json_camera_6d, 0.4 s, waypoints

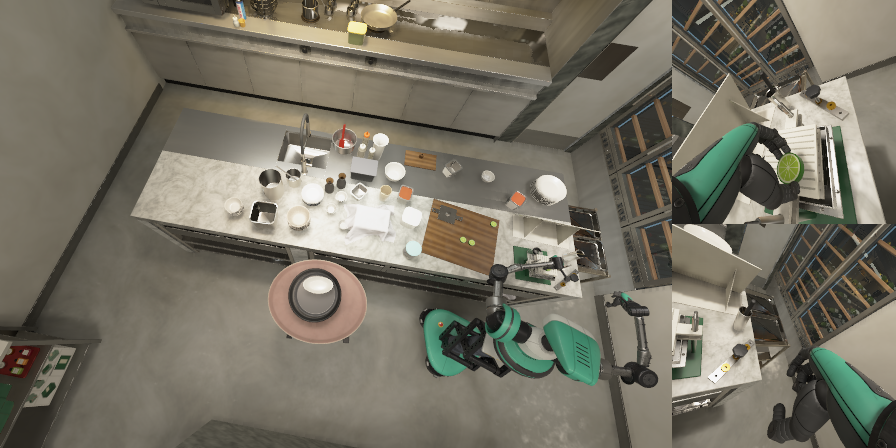R 1599 446 1640, -5 38 93, 77 -57 28, 26, tips 16 18 107, 16 76 107, 6 43 75, -10 40 66, -21 39 59. L 1386 281 1826, -5 37 93, -94 30 -17, 40, tips 15 -18 124, 24 -74 125, 6 -73 126, -10 -42 56, -22 -42 51. Base. Camera 1925, 5 -37 -93
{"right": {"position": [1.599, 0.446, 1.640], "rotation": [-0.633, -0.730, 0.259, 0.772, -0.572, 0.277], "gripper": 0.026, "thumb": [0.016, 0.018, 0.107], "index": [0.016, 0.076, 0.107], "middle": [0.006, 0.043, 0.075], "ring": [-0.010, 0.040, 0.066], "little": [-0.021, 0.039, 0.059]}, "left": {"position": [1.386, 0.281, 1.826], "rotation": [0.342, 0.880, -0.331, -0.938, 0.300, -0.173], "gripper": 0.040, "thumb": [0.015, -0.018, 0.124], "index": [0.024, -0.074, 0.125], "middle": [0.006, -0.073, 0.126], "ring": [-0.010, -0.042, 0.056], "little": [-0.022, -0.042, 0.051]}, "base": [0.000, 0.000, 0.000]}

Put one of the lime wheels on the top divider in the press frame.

{"right": {"position": [1.599, 0.446, 1.639], "rotation": [-0.633, -0.730, 0.258, 0.772, -0.572, 0.277], "gripper": 0.026, "thumb": [0.016, 0.018, 0.107], "index": [0.016, 0.076, 0.107], "middle": [0.006, 0.043, 0.074], "ring": [-0.010, 0.040, 0.066], "little": [-0.021, 0.039, 0.059]}, "left": {"position": [1.385, 0.285, 1.834], "rotation": [0.343, 0.879, -0.331, -0.938, 0.302, -0.171], "gripper": 0.025, "thumb": [0.015, -0.028, 0.123], "index": [0.023, -0.069, 0.124], "middle": [0.006, -0.068, 0.124], "ring": [-0.011, -0.042, 0.056], "little": [-0.021, -0.041, 0.051]}, "base": [0.000, 0.000, 0.000]}
